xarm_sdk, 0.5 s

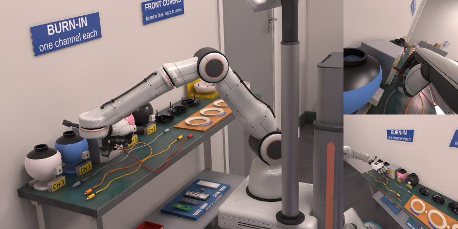R 597 181 853, 29 -33 -90, 4 -93 36, 0, tips 25 53 154, 26 78 157, 9 64 89, -14 61 79, -31 60 72. Base. Camera -493 1557 1537, 49 -82 -31, -87 -49 -7
arm.set_servo_cartesian([596.7, 181.1, 852.9, 158.4, -15.2, 8.2])
arm.set_gripper_position(0)
arm.move_thumb(24.9, 52.5, 154.4)
arm.move_index(26.0, 78.1, 156.8)
arm.move_middle(9.3, 64.4, 88.7)
arm.move_ring(-14.3, 61.2, 79.3)
arm.move_little(-31.3, 59.6, 72.1)
base.move(0.0, 0.0, 0.0)

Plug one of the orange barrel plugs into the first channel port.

arm.set_servo_cartesian([596.4, 181.7, 853.5, 158.3, -15.3, 8.2])
arm.move_thumb(25.8, 58.2, 151.3)
arm.move_index(27.1, 72.3, 153.8)
arm.move_middle(9.3, 64.4, 88.6)
arm.move_ring(-14.7, 61.0, 79.4)
arm.move_little(-30.8, 59.6, 72.1)
base.move(0.2, 0.0, 0.0)
